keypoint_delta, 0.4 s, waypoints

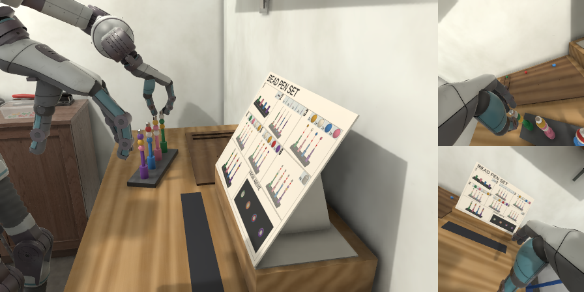R -226 193 499, 0 100 0, 100 0 -1, 119, tips 21 -14 152, 30 130 154, 6 130 155. L -209 304 1124, 0 100 -2, -84 -1 -55, 21, tips 21 -37 154, 33 -78 155, 9 -79 155. Base. Camera 482, 0 37 93, 100 1 0

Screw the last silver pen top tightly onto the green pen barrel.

R500500500t500500500i500500500 L500500497507500501492499506t500500500i500500500m500499500 B500500500
